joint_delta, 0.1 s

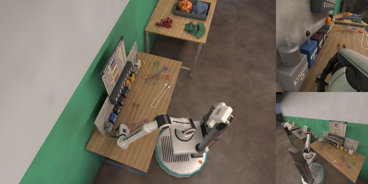R joints -12 34 98 -74 75 146, 691 -64 43, 45 -20 -87, -40 -92 0, 0, tips 26 51 155, 26 79 157, 9 64 89, -15 62 79, -32 59 72. Torso joints 466. Base. Camera 426 547 1819, 2 -50 -87, -100 5 -5

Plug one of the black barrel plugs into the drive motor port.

R499501498500501500500t501505497i501495497m500500500r501501500l501500500
